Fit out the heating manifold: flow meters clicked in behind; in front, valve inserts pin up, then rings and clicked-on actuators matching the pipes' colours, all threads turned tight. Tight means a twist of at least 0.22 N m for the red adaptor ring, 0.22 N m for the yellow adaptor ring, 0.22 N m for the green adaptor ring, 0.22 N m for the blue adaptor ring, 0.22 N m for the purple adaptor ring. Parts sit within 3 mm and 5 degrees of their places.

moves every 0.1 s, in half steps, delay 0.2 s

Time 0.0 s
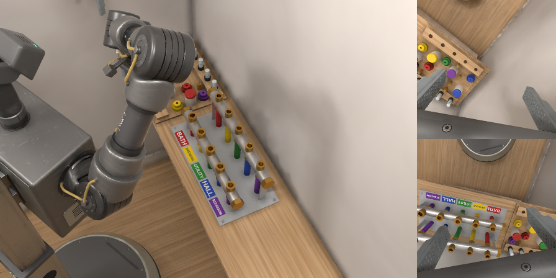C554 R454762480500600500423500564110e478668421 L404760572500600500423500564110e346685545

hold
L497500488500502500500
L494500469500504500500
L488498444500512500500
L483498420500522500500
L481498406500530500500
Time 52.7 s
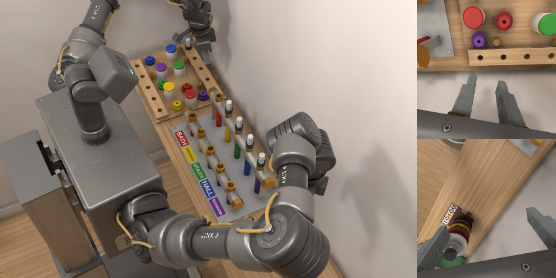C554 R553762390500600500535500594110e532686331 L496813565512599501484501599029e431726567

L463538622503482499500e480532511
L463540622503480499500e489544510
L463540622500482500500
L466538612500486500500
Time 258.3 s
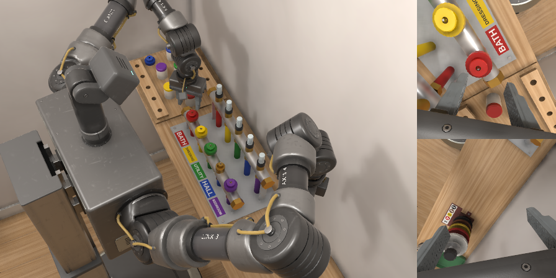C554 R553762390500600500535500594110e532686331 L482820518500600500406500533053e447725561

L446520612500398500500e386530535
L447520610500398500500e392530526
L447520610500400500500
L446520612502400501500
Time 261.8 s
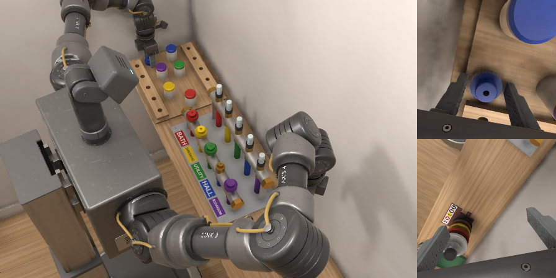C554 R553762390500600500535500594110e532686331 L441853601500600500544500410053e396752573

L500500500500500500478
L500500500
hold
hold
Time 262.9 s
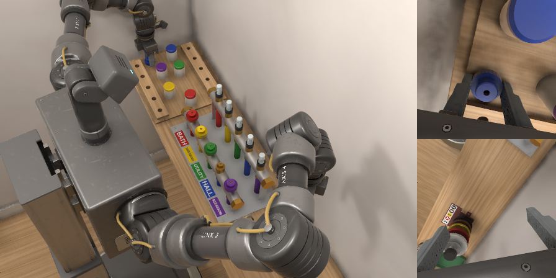C554 R553762390500600500535500594110e532686331 L441853601500600500544500410041e396752573

L508434486500496500500
L525428463500488500500
L542432435499476502500
L557448411499462502500e523476502
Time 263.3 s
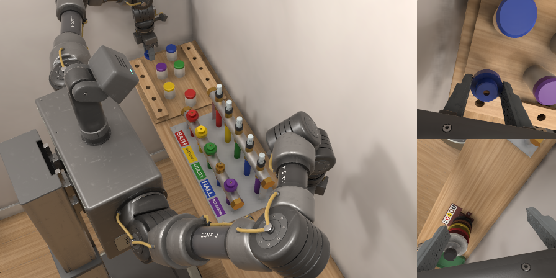C554 R553762390500600500535500594110e532686331 L442841599501600500546500411041e393749573

L566464400499452502500
L568474392500446500500e551476503
L566480391498442499500e565472501
L565480389498440499500e572472499
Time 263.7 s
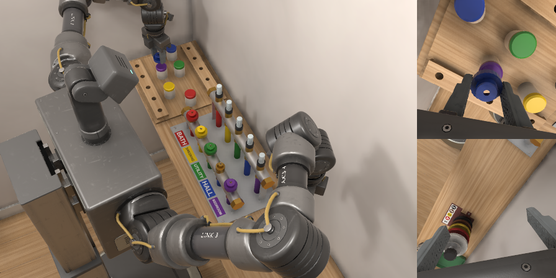C554 R553762390500600500535500594110e532686331 L455831580500600501570501428041e396744573

L564478386498440499500e586466494
L562478385498438499500e593464489
L559478386497440501500e597468484
L557478385497440501500e598478480
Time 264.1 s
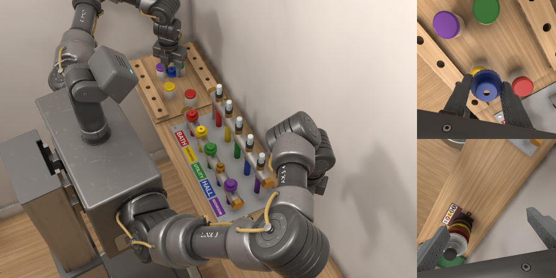C554 R553762391500600500535500594110e532686331 L466827560500600501591500459041e411738573

L557478385498440499500e606466468
L555478386498440499500e610454455
L552478383498440499500e609458448
L551478380498438499500e607470441
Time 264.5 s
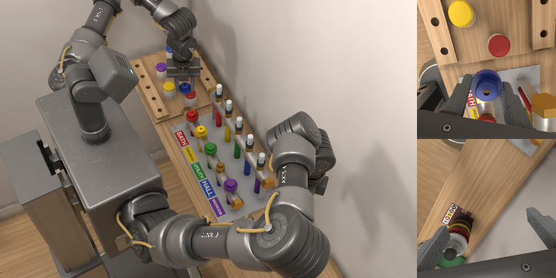C554 R553762391500600500535500594110e532686331 L480822534500600501600500506041e433731568

L548478383498438499500e602476434
L548476383498440499500
L544478382497440501500
L543478379497438501500
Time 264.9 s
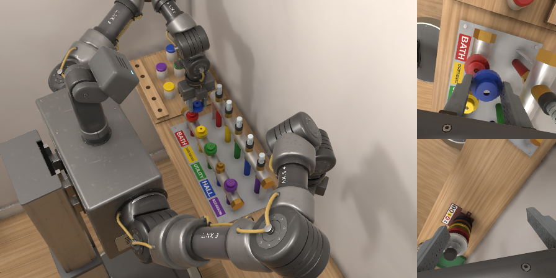C554 R553762390500600500535500594110e532686331 L491817509500600501587499549041e456724556

L540478380500440500500
L539478382500442500500e574482404
L538482381498446499500e564482399
L534498390498458499500e558502408
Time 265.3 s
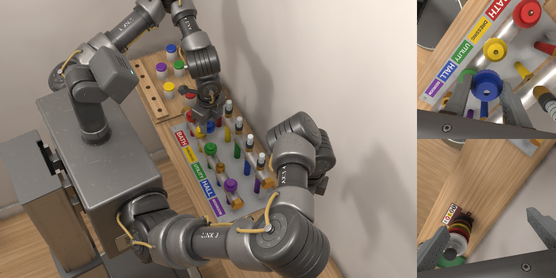C554 R553762390500600500535500594110e532686331 L499813487500600501563500578041e475720538

L527520409500472500500e552522418
L519548438498482499500e541540442
L510566467
L503560488499496497500
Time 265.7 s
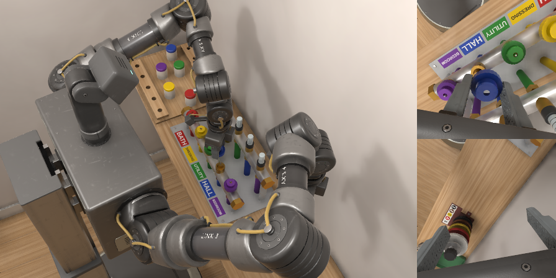C554 R553762390500600500535500594110e532686331 L507814462499600501535500594041e488720518

L501544498
L499522502500500500500
hold
hold
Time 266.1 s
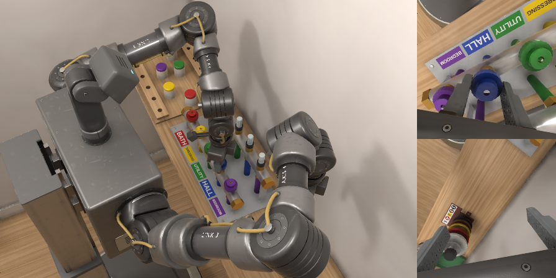C554 R553762391500600500535500594110e532686331 L508826460500600500532500595041e493729513

hold
hold
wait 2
L497500501
hold
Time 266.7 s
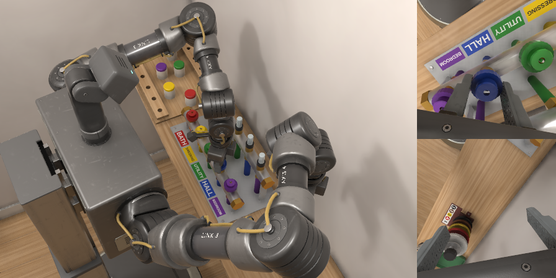C554 R553762390500600500535500594110e532686331 L508826460500600500532500595041e493730513

hold
hold
L502502501
L504506502
hold
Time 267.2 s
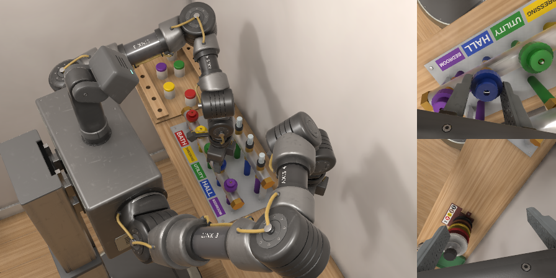C554 R553762390500600500535500594110e532686331 L507826460500600500532500595041e493730513

hold
L500500500
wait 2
L500504500
L499510502
L499512502
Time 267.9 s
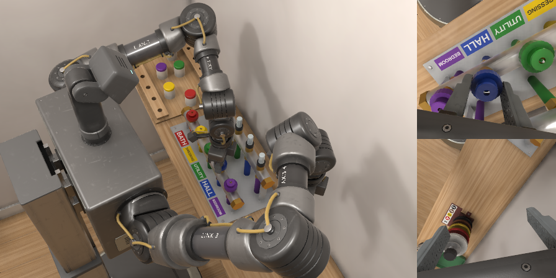C554 R553762390500600500535500594110e532686331 L508827460500600500532500595041e493731513

L500510500
hold
hold
hold
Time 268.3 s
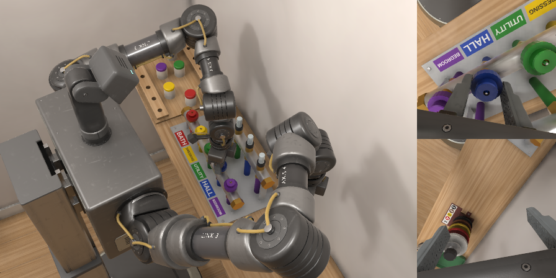C554 R553762390500600500535500594110e532686331 L508828460500600500532500595041e494732513

L499504502500548500500
L499504502501596498500
L499504502501618498500e500482491
L499504502501620498500
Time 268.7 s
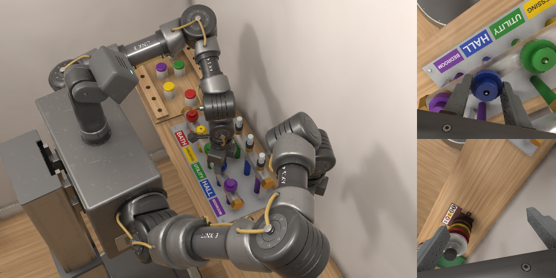C554 R553762390500600500535500594110e532686331 L508828460500600500544500590041e494732513

L499504502503620499500
L499504502501622498500e499480487
L499504502501622498500
L499504502501620498500
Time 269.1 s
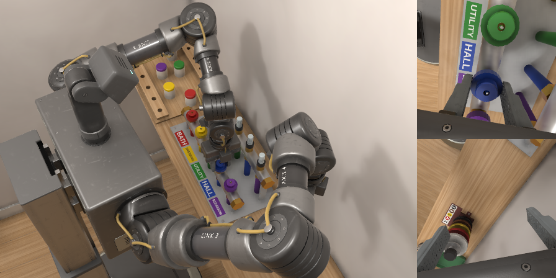C554 R553762390500600500535500594110e532686331 L508828460500600500596500527041e493729512

L499504502501620498500
L499502502501622498500e499482488
L501502503501622498500
L501502503499622497500e498480486
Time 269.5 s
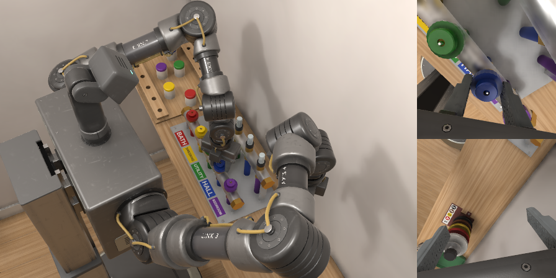C554 R553762390500600500535500594110e532686331 L508828460499600500582501443041e493725509

L501502503499620497500
L502502501499620497500
L502502501498622499500e498482486
L502502501498622499500
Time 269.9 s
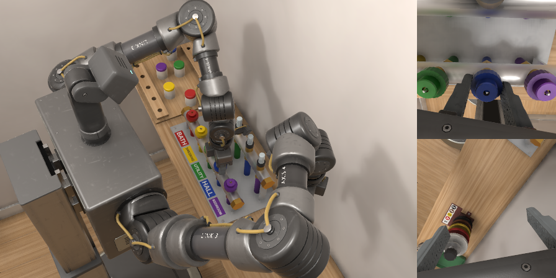C554 R553762390500600500535500594110e532686331 L508829460500600500510500401041e493721506

L500502500498620499500
L500502500500620500500
L500502500500622500500
L500502500500620500500e500502500
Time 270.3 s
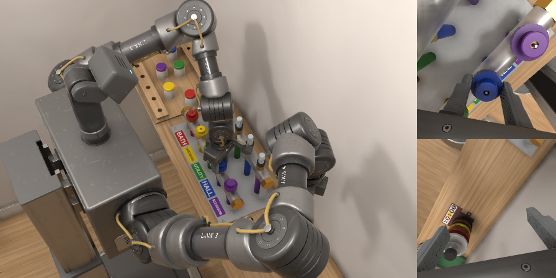C554 R553762390500600500535500594110e532686331 L508829460500600501439500421041e492717503

L500502500500620500500
L500502500500620500500
L500502500500620500500e501504503
L500502500500620500500
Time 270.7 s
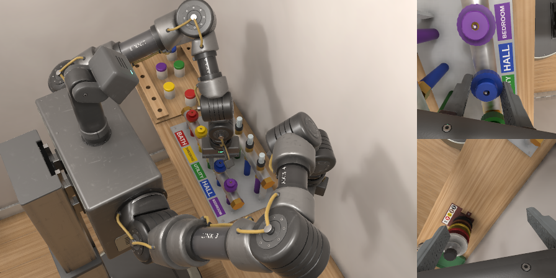C554 R553762390500600500535500594110e532686331 L508829460500600500400500508041e492716503

L500502500500618500500
L500502500500612500500
L500502500500572500500
hold
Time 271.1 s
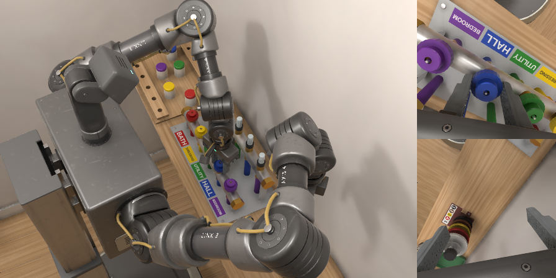C554 R553762390500600500535500594110e532686331 L508829460500600500433500574041e492715502

hold
L500502500500500500500
L500502500500500500510
L500502500500500500509
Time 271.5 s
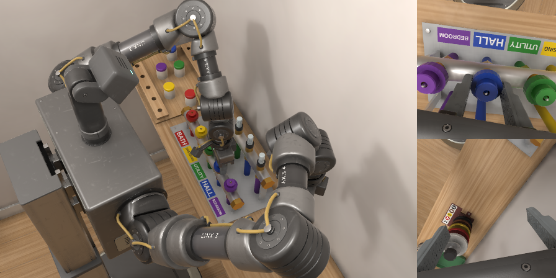C554 R553762390500600500535500594110e532686331 L508829460500600500470500595041e492714501

hold
L500500500
L500498500500492500500
L500498500500452500500
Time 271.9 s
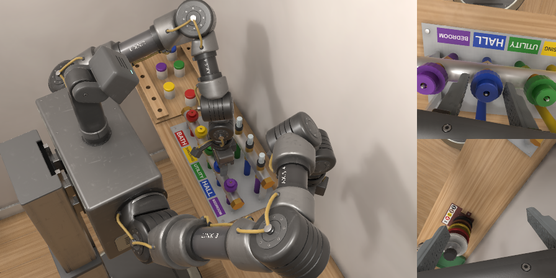C554 R553762390500600500535500594110e532686331 L508829460500600500470500595050e492714501

L500500500500410500500
L500500500500388500500e503514512
L499500502500386500500
L500500500500386500500
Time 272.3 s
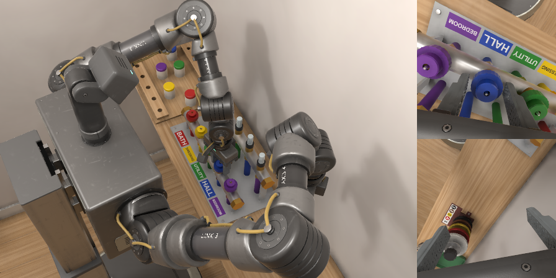C554 R553762390500600500535500594110e532686331 L508829460500600500433500574050e492716502

L498500499500386500500
L500498500500384500500e501512513
L499500502500386500500
L500500500500386500500
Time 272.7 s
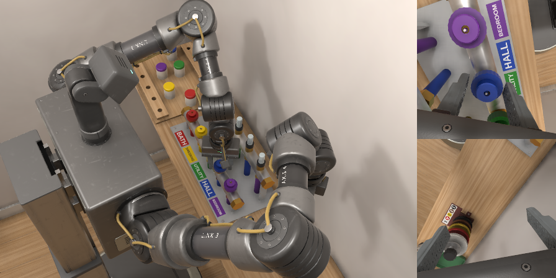C554 R553762390500600500535500594110e532686331 L508829460500600500400500500050e493720505

L498500499500386500500e501514512
L500500500500386500500
L500500500500384500500
L500500500500386500500
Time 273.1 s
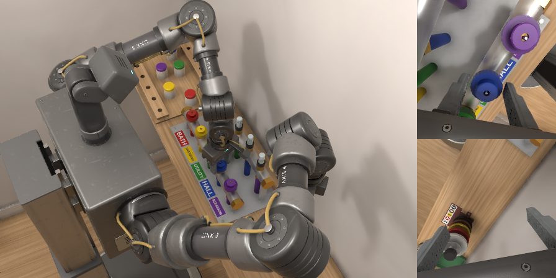C554 R553762390500600500535500594110e532686331 L508829460500600500425500434050e493723508

L499500502500386500500e500514509
L500498500500384500500
L498498499500386500500
L498500499500384500500
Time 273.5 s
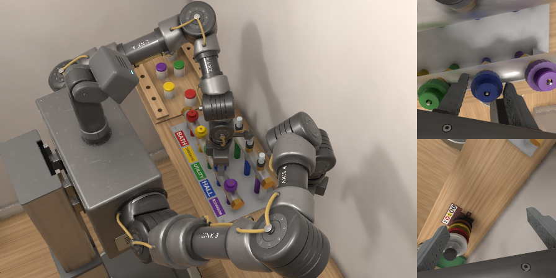C554 R553762390500600500535500594110e532686331 L508829460500600500509500400050e493726510

L500500500500386500500e501514507
L500500500500386500500
L500500500500384500500
L499500502500384500500
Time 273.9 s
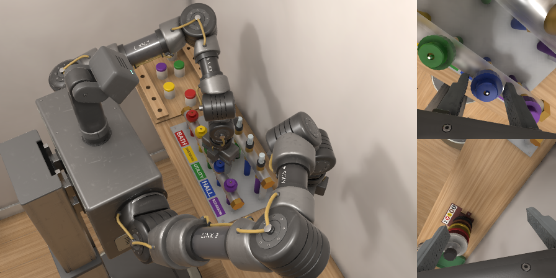C554 R553762390500600500535500594110e532686331 L508828460500600500580500440050e493730512

L500500500500394500481e501508503
L500500500500432500500
L500500500500474500500
hold
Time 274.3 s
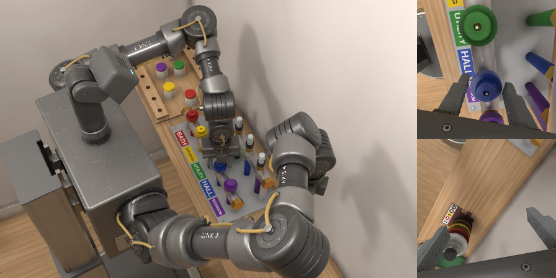C554 R553762390500600500535500594110e532686331 L508828460500600500599500513042e494733514

L500500500500508500500
L500500500500546500500
L500500500500588500500
L500500500500612500500
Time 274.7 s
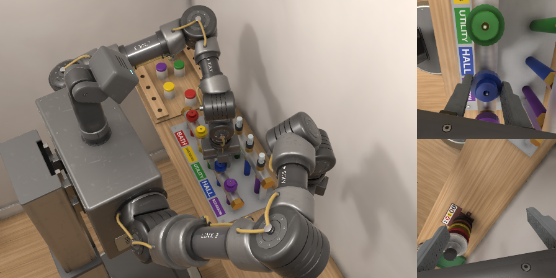C554 R553762390500600500535500594110e532686331 L508828460500600500599500513040e494733513

L500500500500616500500
L500500500500614500500e499482493
L500500500500614500500
L500500500500614500500
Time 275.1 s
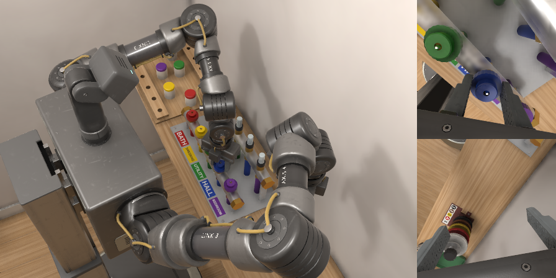C554 R553762390500600500535500594110e532686331 L508829460500600500585500447040e494731513

L500500500500614500500e499480488
L500500500501614498500
L499500502501616498500
L499500502500614500500
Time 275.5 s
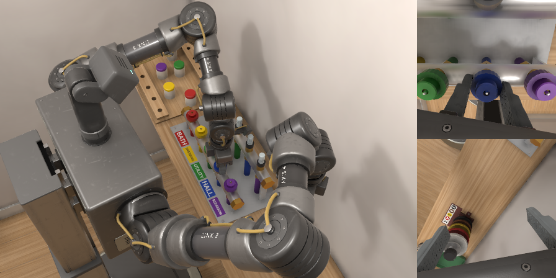C554 R553762390500600500535500594110e532686331 L508829460500600500509500400040e493727511

L499500502500614500500e499482488
L499500502501616498500
L499500502501614498500
L499500502500614500500e498480486
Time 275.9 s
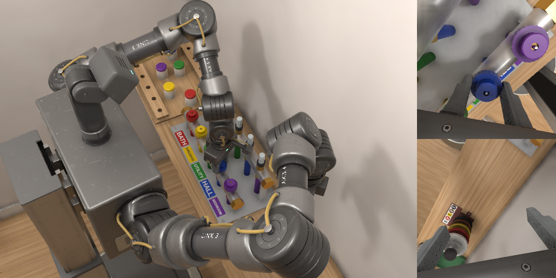C554 R553762390500600500535500594110e532686331 L508829460500600500432500427040e493724509

L499500502500614500500
L499500502501614498500
L499500502501614498500
L499500502501616498500
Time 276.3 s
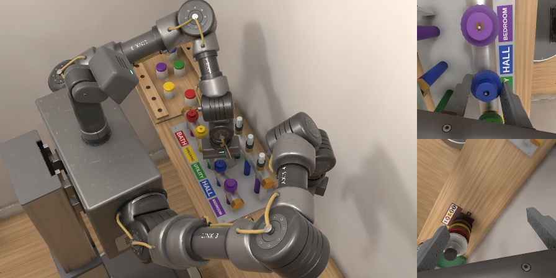C554 R553762390500600500535500594110e532686331 L508829460500600500400500491040e493720506

L501500503501614498500e497480483
L501500503501614498500
L501500503501606498500
L502500501501570498500
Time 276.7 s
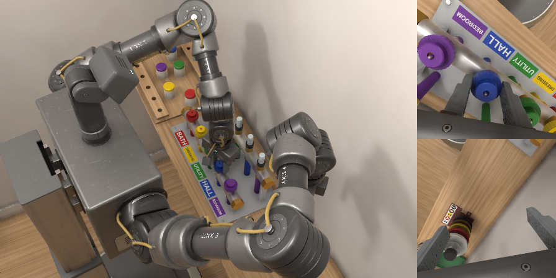C554 R553762390500600500535500594110e532686331 L508829460500600500426500567040e492717503

hold
hold
hold
L502500501498500499510
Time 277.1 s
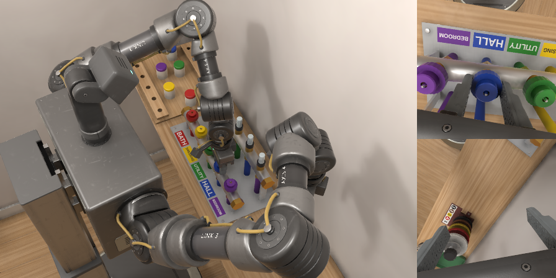C554 R553762390500600500535500594110e532686331 L508829460500600500468499595040e492715501

hold
hold
hold
L498500499500492500500
L498498499500454500500
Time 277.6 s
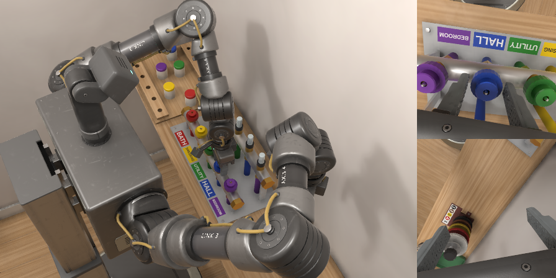C554 R553762390500600500535500594110e532686331 L508829460500600500468500595050e492715501

L500498500500412500500e501508507
L499500502500390500500
L500500500500388500500
L500500500500386500500
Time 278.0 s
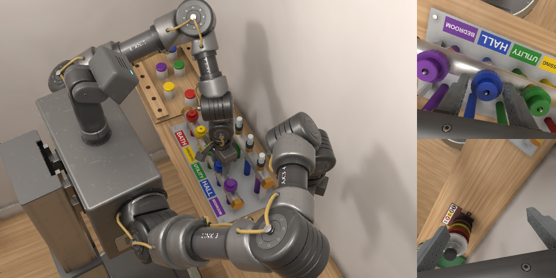C554 R553762390500600500535500594110e532686331 L508829460500600500440500580050e492716503

L500500500500384500500e502516510
L500500500500384500500
L498500499500384500500
L498500499500386500500
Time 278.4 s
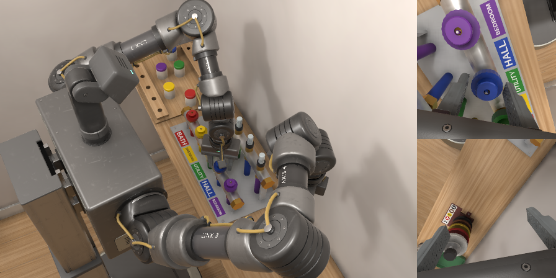C554 R553762390500600500535500594110e532686331 L508829460500600500401500511050e493719505

L499500502500386500500e502514510
L502500501500386500500
L500500500500386500500
L498500499500386500500
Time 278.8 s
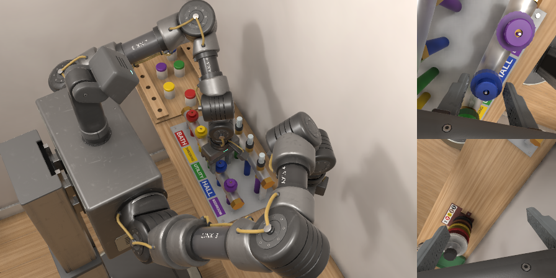C554 R553762390500600500535500594110e532686331 L508829460500600500419500441050e493723508

L499500502500384500500e501514507
L500500500500386500500
L500500500500388500500
L498500499500388500500
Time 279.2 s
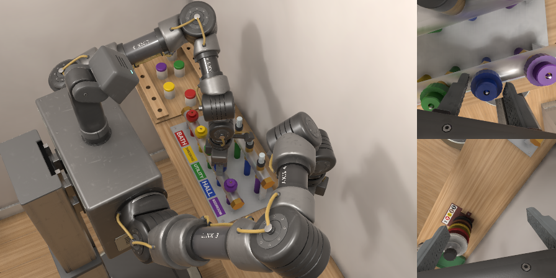C554 R553762390500600500535500594110e532686331 L508829460500600500500500400050e493726510

L500500500500384500500e500514509
L500500500500386500500
L500500500500384500500
L499500502500386500500
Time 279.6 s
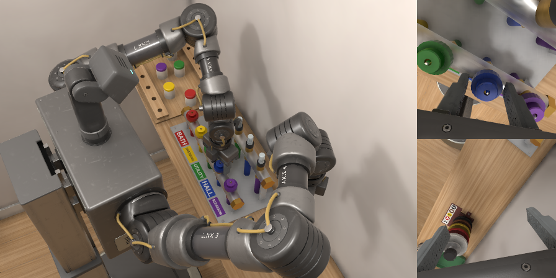C554 R553762390500600500535500594110e532686331 L508829460500600500573500432050e494730512

L500500500500394500481e501510503
L500500500500432500500
hold
hold
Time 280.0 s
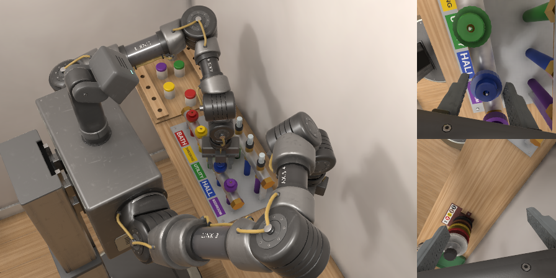C554 R553762390500600500535500594110e532686331 L508829460500600500600500507050e494734513

hold
hold
hold
hold
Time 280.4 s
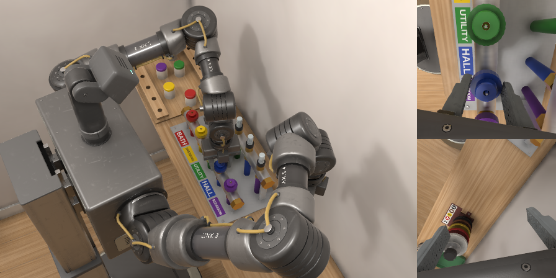C554 R553762390500600500535500594110e532686331 L508829460500600500598500518043e494734513

L500500500500508500500
L500500500500546500500
L500500500500588500500
L500500500500610500500
L500500500500614500500e499480493
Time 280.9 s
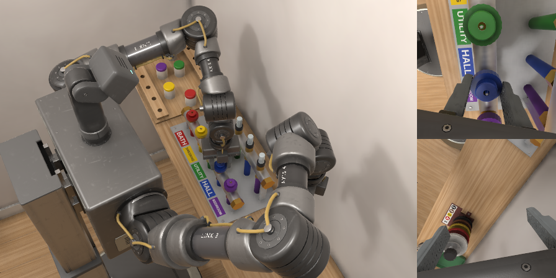C554 R553762390500600500535500594110e532686331 L508829460500600500600500505041e494733513

L500500500500614500500
L500500500500614500500
L500500500500614500500
L500500500500616500500e499478488
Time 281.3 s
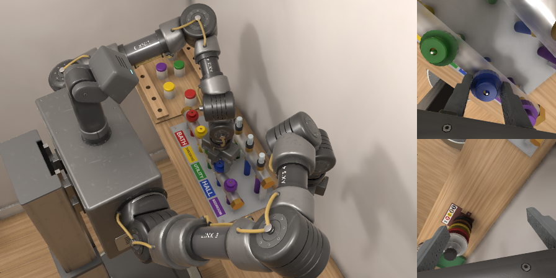C554 R553762390500600500535500594110e532686331 L508829460500600500573500431041e494730512

L500500500500616500500
L499500502500614500500
L499500502500614500500
L499500502500614500500
